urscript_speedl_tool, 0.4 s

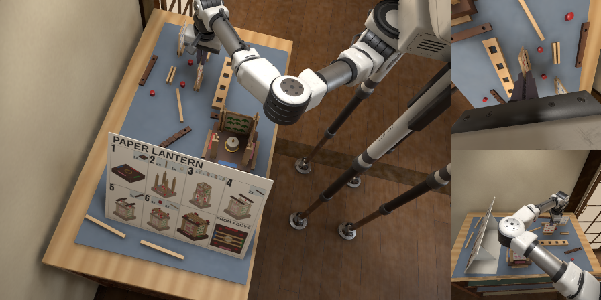R 8 906 760, -5 100 1, -97 -5 22, 4. Base. Camera 1852, 9 90 43, 100 -10 0

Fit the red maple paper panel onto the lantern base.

speedl(in_tool([0.138, -0.064, -0.151, 0.04, -0.01, 0.00]), a=5)
rq_move(255)
set_base([0.000, 0.000, 0.000])
